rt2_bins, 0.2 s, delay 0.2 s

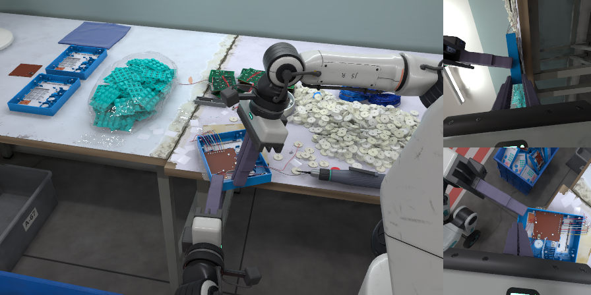R 331 -438 41, 23 11 -97, 45 -90 1, 1. L 373 -420 25, 9 -100 0, 0 0 -100, 24. Camera 253 176 625, 14 -76 -63, -98 -20 1

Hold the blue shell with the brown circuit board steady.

0 128 128 128 128 128 128 226 128 128 128 128 128 128 220
